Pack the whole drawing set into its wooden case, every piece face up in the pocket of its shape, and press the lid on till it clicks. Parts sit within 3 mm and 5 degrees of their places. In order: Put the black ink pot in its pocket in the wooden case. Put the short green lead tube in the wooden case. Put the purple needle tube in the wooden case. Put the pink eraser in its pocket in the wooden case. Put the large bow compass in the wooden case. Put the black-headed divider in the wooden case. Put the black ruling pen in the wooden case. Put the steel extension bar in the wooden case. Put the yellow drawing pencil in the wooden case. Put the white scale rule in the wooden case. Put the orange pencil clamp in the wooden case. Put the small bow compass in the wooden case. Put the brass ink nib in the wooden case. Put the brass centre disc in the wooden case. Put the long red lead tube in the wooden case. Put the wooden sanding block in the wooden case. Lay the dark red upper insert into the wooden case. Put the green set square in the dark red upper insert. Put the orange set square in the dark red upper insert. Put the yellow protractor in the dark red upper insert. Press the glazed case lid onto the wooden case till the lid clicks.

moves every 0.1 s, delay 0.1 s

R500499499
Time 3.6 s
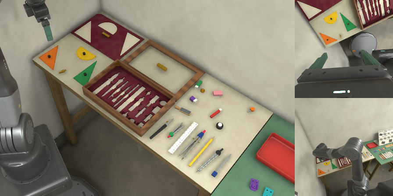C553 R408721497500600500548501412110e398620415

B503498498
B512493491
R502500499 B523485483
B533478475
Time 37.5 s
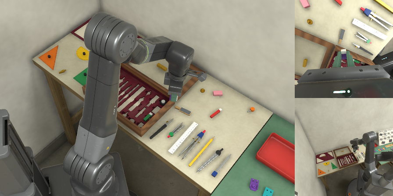C553 R527767451496600501489500401015e480646404

R461501475499464503500
R461505476499465502500
R462508477499466502500
R467511479499470502500
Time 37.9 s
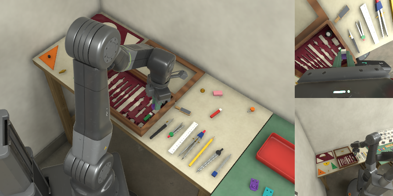C553 R510768441494600497542500409015e471642395

R474515483499475502500
R482518489499483501500
R490520493499490501500
R495520496
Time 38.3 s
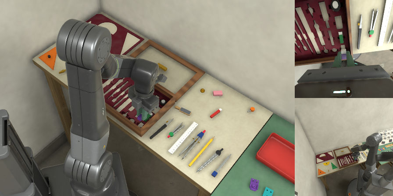C553 R498774433494600493573500432015e467642394

R499519499
R500513499
R500507499
R500503499
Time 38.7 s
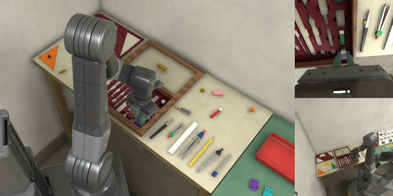C553 R496782433493599492576500435015e470644402

hold
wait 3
R501500500
hold
hold
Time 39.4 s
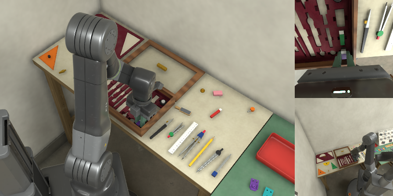C553 R497783433493599492576500435015e470644403

hold
R500501500501499500500
R500502500
R501503501
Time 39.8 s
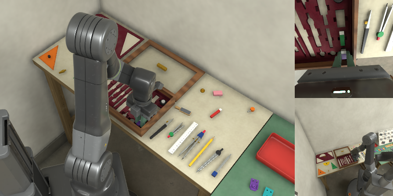C553 R497783433493600493576500435015e470644403

R501504501500500499500
R501505500504500496500
R500505499508500494500
R499503499506500496500
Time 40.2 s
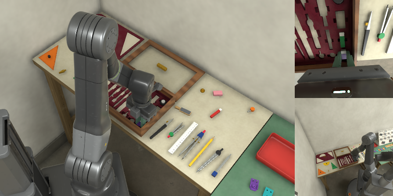C553 R497786433497600497576500435015e470645404

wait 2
R500500499500500500500
hold
R500500499500500500510
R500500499500500500504
hold
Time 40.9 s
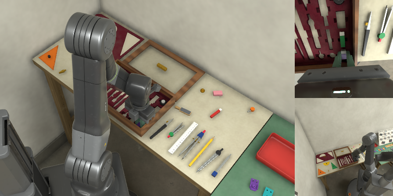C553 R497786433500600500576500435015e469644403

hold
hold
hold
hold
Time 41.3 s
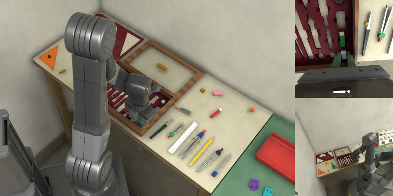C553 R497786433500600500576500435019e469644403

hold
R500492500
R500483500
R500478499
R501477499
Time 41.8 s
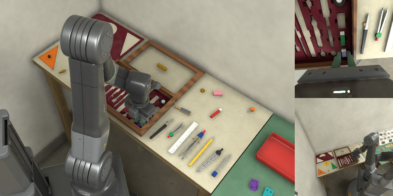C553 R497781433500600500576500435019e468643399

R506479502500501500500
R512482505500503500514
R522487511500507500500
R532492516500510500500
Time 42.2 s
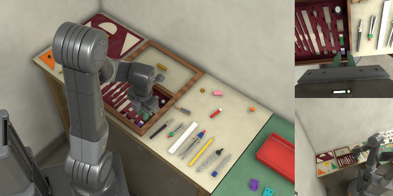C553 R501773435500600500574500433020e466641390

R543497522500513500500
R551499526500515500500
R554502527500516500500
R554504527500516499500
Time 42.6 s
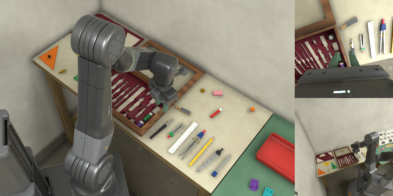C553 R521771445499600500558501419033e474644399

R554506527500516499500
R554507527500517499500
R554508527500517499500
R554509527500516499500
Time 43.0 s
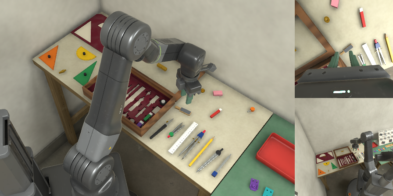C553 R545774457500600500536500407033e489652413

R553510527500516499500
R552510526501516499500
R545509522501514499500
R536509518500511500500
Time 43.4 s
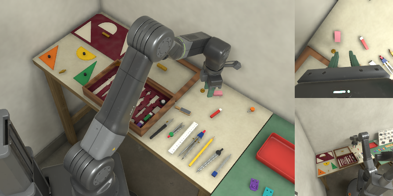C553 R569779469500600500512500401033e505665424

R524508513500507500500
R514508507501504499500
R506505502501502499500
R501502500
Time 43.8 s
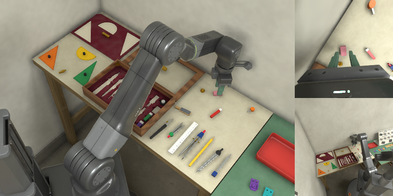C553 R578783474500600500502500400033e513674429

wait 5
R499499499
hold
hold
R499505499
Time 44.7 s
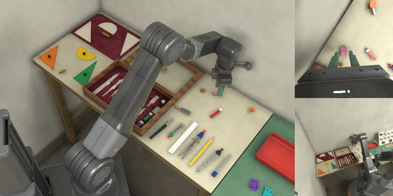C553 R578783474500600500502500400033e514675430

R499511499
R499511499
R499506499
R499503499
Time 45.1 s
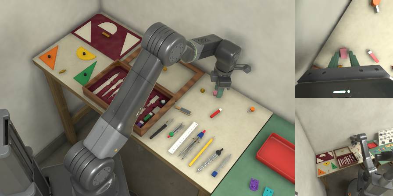C553 R578787474500600500502500400033e514676431

hold
R500499500
R500498499500500500467
hold
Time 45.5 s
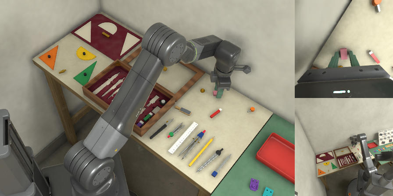C553 R578788474500600500502500400033e515677431

hold
hold
hold
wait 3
R495490498500498500500
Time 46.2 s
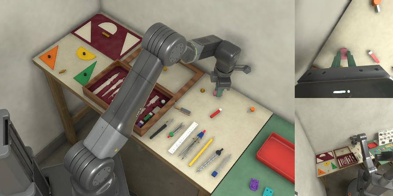C553 R578788474500600500502500400020e515677431

R488481495500496499500
R478477492501492499500
R469479488500488499500
R460481484500485499500
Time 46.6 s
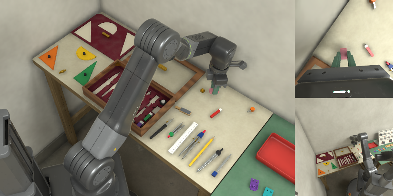C553 R571780472501600501511501401020e510671428

R452482483500483498500
R449484481500482498500
R449486481501481499500
R449489481501481499500
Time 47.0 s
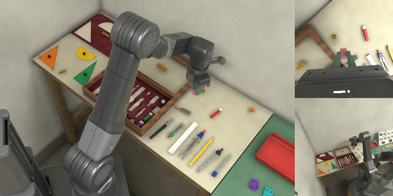C553 R550773464504600502537500407020e495657419

R448491482501481499500
R449494482501481499500
R451497482501482499500
R457501484501484499500
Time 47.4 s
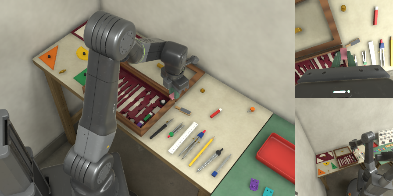C553 R528770457506600505563500422020e480648408

R465506487501487499500
R476512491501491500500
R485518495500495500500
R493521498500498500500
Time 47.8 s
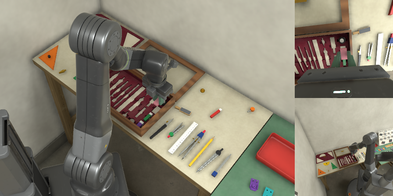C553 R514774452506600507575500434020e472644403

R498521499
R500516499
R500511499
R500505499
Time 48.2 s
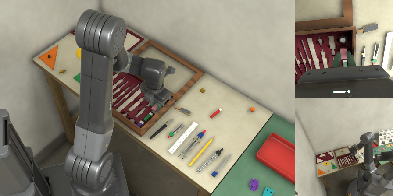C553 R513783452506600507576500435020e475647409

hold
hold
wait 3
R501499500
hold
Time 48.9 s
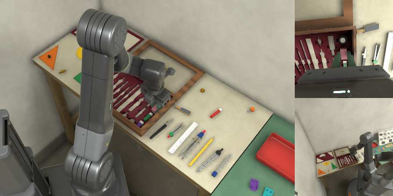C553 R513783452506600507576500435020e475648410

R500500499
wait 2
R500501499
R500502499
R499503498
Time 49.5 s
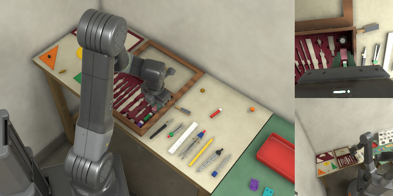C553 R513784452506600507576500435020e475648411

R499503498500500501500
R499504499496500504500
R500505499493500506500
R500504499495500504500
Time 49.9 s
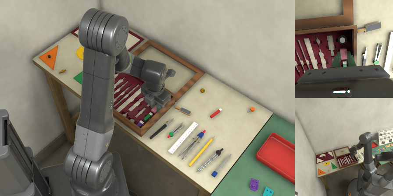C553 R513785452504600504576500435020e477649413

hold
R500500499
hold
R500500499500500500510
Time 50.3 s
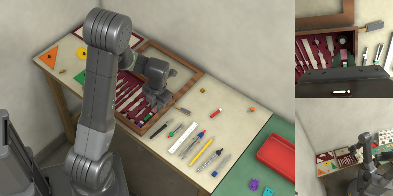C553 R513786452500600500576500435020e478650415

R500500499500500500503
hold
hold
hold
hold
